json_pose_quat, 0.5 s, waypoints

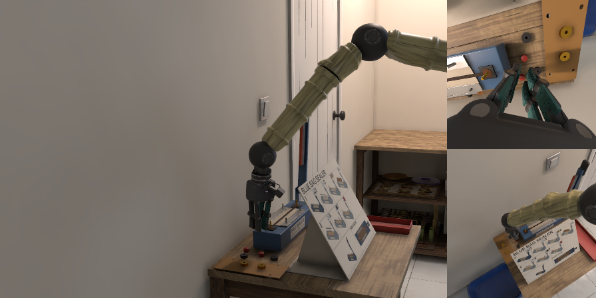R 864 -539 108, 4 -10 -99, 94 33 1, 15. Base. Camera 1432 1053 691, -27 -94 -19, -96 28 -3
{"arm": {"position": [0.864, -0.539, 0.108], "rotation": [0.045, 0.577, 0.815, -0.028], "gripper": 0.015}, "base": [0.000, 0.000, 0.000]}

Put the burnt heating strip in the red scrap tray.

{"arm": {"position": [0.754, -0.648, 0.147], "rotation": [0.068, 0.770, 0.627, -0.091]}}
